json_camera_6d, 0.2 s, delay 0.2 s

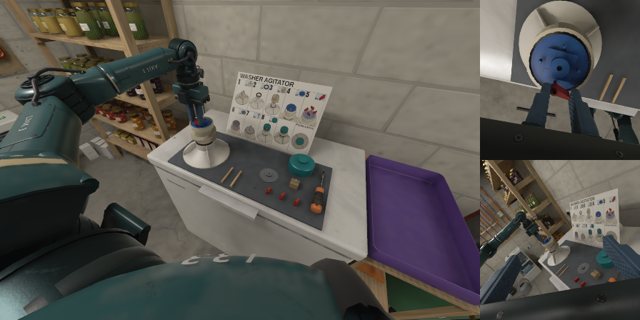R 373 -1 194, -52 -54 66, 81 -7 58, 110. L -159 -149 600, 0 72 70, 89 32 -33, 25. Camera 1358, 0 -72 -70
{"right": {"position": [0.373, -0.001, 0.194], "rotation": [0.271, -0.836, -0.477, 0.809, -0.071, 0.583], "gripper": 0.110}, "left": {"position": [-0.159, -0.149, 0.600], "rotation": [0.460, -0.618, 0.637, 0.888, 0.325, -0.326], "gripper": 0.025}}

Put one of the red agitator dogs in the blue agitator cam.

{"right": {"position": [0.373, 0.000, 0.194], "rotation": [0.271, -0.836, -0.477, 0.809, -0.070, 0.583], "gripper": 0.110}, "left": {"position": [-0.159, -0.142, 0.608], "rotation": [0.460, -0.619, 0.637, 0.888, 0.324, -0.326], "gripper": 0.017}}
